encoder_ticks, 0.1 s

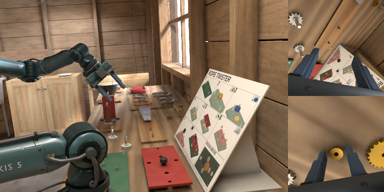R joints 61 34 -63 66 65 -89 -20, 563 -270 23, -1 0 -100, -73 68 1, 38. L joints 48 67 -39 107 56 -73 -33, 546 382 191, 61 4 -79, 71 42 57, 65. Torso joints 439. Base. Camera 665 -660 381, -1 98 -20, 100 0 -6
2747,2439,1327,2803,2790,1034,1818,38,2589,2807,1603,3263,2689,1215,1675,65,439,0,0,2048

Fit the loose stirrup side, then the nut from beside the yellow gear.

2740,2437,1326,2801,2787,1041,1818,38,2588,2807,1603,3264,2688,1216,1676,65,439,0,0,2048
